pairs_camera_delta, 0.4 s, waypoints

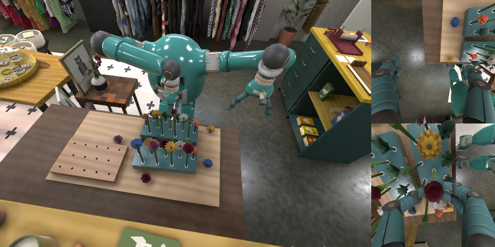R -65 -56 821, -5 61 79, 24 -76 60, 32, tips 0 -25 145, 12 25 146, -12 24 146. L 255 -54 689, -5 61 79, -98 -17 8, 126, tips 0 75 145, 12 -74 147, -12 -74 147. Base. Camera 823, 5 -61 -79

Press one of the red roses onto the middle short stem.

R: position x=-14 y=+8 z=+21 grip=-14 thumb thumb_x=+0 thumb_y=+11 thumb_z=-3 index index_x=+0 index_y=-8 index_z=-2 middle middle_x=+0 middle_y=-9 middle_z=-2 | L: position x=+0 y=+0 z=+0 rotation rx=+0.0 ry=-0.1 rz=+0.2 | base forward=+0 left=+0 turn_left=+0.0
